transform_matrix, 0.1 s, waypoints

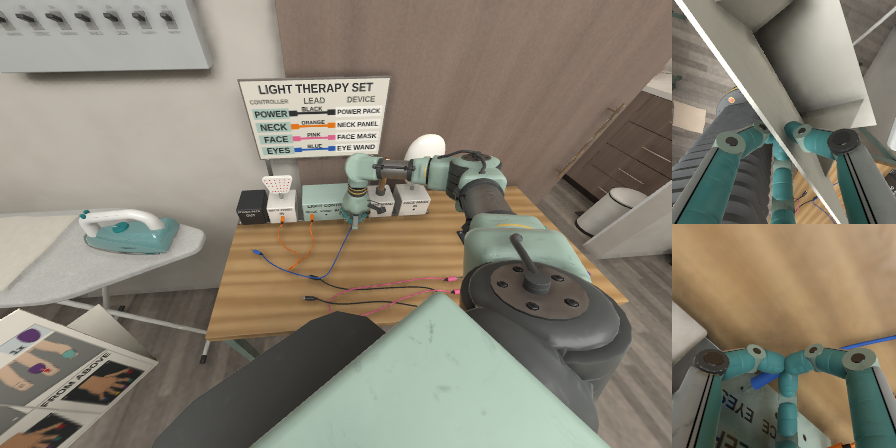R 491 -409 881, -1 0 -100, 15 99 0, 2, tips 0 -8 133, 8 4 130, -6 8 133. L 344 426 1166, 4 1 -100, 94 34 4, 0, tips 0 9 145, 5 -4 145, -5 -5 145. Base. Head -35 48. Camera 88 -44 1482, 55 -38 -74, -57 -82 0
right matrix: -0.988 0.151 -0.010 0.491 0.151 0.989 -0.002 -0.409 0.010 -0.004 -1.000 0.881; gripper: 0.002; thumb: 0.000 -0.008 0.133; index: 0.008 0.004 0.130; middle: -0.006 0.008 0.133
left matrix: -0.340 0.940 0.038 0.344 0.940 0.340 0.009 0.426 -0.004 0.039 -0.999 1.166; gripper: 0.000; thumb: 0.000 0.009 0.145; index: 0.005 -0.004 0.145; middle: -0.005 -0.005 0.145
base: 0.000 0.000 0.000
head: -0.612 0.838

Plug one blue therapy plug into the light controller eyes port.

right matrix: -0.982 0.115 0.149 0.506 0.102 0.991 -0.092 -0.422 -0.158 -0.075 -0.985 0.886; gripper: 0.000; thumb: 0.000 -0.005 0.130; index: 0.006 0.003 0.129; middle: -0.001 0.001 0.129
left matrix: -0.340 0.940 0.040 0.345 0.940 0.340 0.011 0.426 -0.003 0.041 -0.999 1.167; gripper: 0.029; thumb: 0.000 -0.015 0.130; index: -0.023 0.014 0.120; middle: 0.023 0.014 0.120
